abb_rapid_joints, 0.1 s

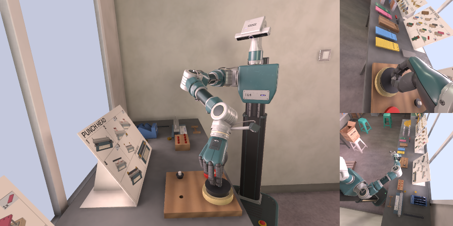R joints 93 16 -113 70 -116 52 -110, 706 -11 72, -1 -1 -100, 100 -2 -1, 3, tips 16 36 124, 24 54 126, 7 54 125, -10 43 56, -22 42 51. Torso joints 680. Base. Camera 1194 139 432, -81 -53 -25, -54 84 -6
MoveAbsJ [93.3,16.3,-112.9,69.6,-115.6,52.5,-110.0], vmax, fine, tool0;
g_MoveTo 3.1;
Set_thumb [15.5,36.1,124.1];
Set_index [24.4,54.4,126.0];
Set_middle [6.6,54.1,124.9];
Set_ring [-10.1,42.7,56.5];
Set_little [-22.0,41.5,51.2];
Set_torso [679.9];
Set_base [0.0,0.0,0.0];

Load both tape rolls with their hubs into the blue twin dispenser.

MoveAbsJ [92.5,16.1,-113.1,69.2,-116.4,51.9,-109.4], vmax, fine, tool0;
g_MoveTo 0.0;
Set_thumb [15.7,44.0,122.4];
Set_index [23.0,48.8,124.0];
Set_middle [6.3,50.8,123.3];
Set_ring [-10.2,42.8,56.9];
Set_little [-21.7,41.5,51.1];
Set_base [0.0,0.1,0.0];
